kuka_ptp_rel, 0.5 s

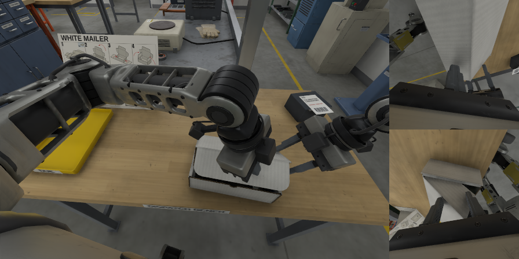R joints 101 57 -117 115 -70 51 -73, 387 -148 934, -3 47 -88, -88 -43 -20, 52. L joints 76 19 -80 124 71 -81 172, 309 -60 984, 11 -39 -91, 92 -30 24, 0. Torso joints 429. Base. Head 16 49. Camera 115 20 1300, 64 18 -75, 27 -96 0

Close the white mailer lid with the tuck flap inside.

R: PTP_REL {A1 0.14, A2 0.47, A3 -0.15, A4 0.65, A5 -0.28, A6 -0.07, A7 0.23}
R: GRIP(51.8)
L: PTP_REL {A1 -6.85, A2 -1.95, A3 3.31, A4 1.63, A5 -5.50, A6 -5.67, A7 0.48}
